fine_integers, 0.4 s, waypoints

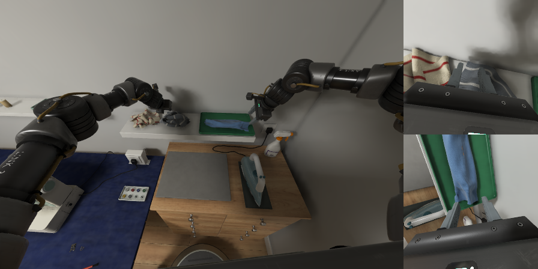R 659 -311 1216, 43 15 -89, 90 -13 41, 50. L 822 146 1185, 68 -10 -73, -15 -99 -1, 35. Base. Head -5 45. Camera 131 -7 1645, 70 -6 -71, -9 -100 0
65903,-31053,121626,21473,19382,6361,5037,82219,14611,118517,28682,-2185,11366,3525,0,0,0,-874,7871

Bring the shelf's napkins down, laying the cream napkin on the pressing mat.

65916,-31043,121623,21476,19387,6363,5037,83606,14711,114576,28587,-2193,11605,3525,1,0,3,-869,7870
